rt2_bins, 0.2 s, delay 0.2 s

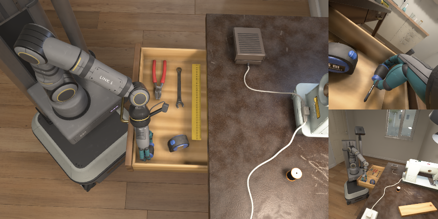R 419 91 38, 15 11 -98, 63 -78 1, 47, tips 13 18 104, 18 78 106, 3 78 105. Camera 669 -76 1087, -28 26 -92, 68 73 0

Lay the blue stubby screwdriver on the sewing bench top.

0 134 136 151 116 122 149 153 128 128 128 128 128 128 128 128 128
